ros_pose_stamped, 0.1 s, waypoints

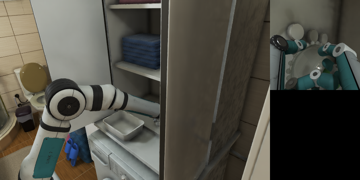R 732 -20 76, 66 43 -62, 69 -66 28, 52, tips 0 -38 146, 22 -7 146, 13 19 147, -23 34 147, 20 7 93. Camera 49 -522 660, 60 67 -44, 72 -69 -5
pose: {position: {x: 0.7323, y: -0.0195, z: 0.0758}, orientation: {x: -0.802, y: -0.408, z: -0.434, w: 0.045}}
gripper: {position: 0.0522}
thumb: {thumb_x: 0.0000, thumb_y: -0.0385, thumb_z: 0.1462}
index: {index_x: 0.0215, index_y: -0.0070, index_z: 0.1464}
middle: {middle_x: 0.0134, middle_y: 0.0186, middle_z: 0.1469}
ring: {ring_x: -0.0232, ring_y: 0.0337, ring_z: 0.1468}
little: {little_x: 0.0199, little_y: 0.0067, little_z: 0.0932}

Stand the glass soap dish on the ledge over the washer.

pose: {position: {x: 0.6852, y: -0.0361, z: 0.0688}, orientation: {x: -0.794, y: -0.413, z: -0.443, w: 0.051}}
gripper: {position: 0.0383}
thumb: {thumb_x: 0.0000, thumb_y: -0.0276, thumb_z: 0.1428}
index: {index_x: 0.0224, index_y: -0.0071, index_z: 0.1460}
middle: {middle_x: 0.0134, middle_y: 0.0185, middle_z: 0.1470}
ring: {ring_x: -0.0164, ring_y: 0.0178, ring_z: 0.1416}
little: {little_x: 0.0201, little_y: 0.0066, little_z: 0.0942}
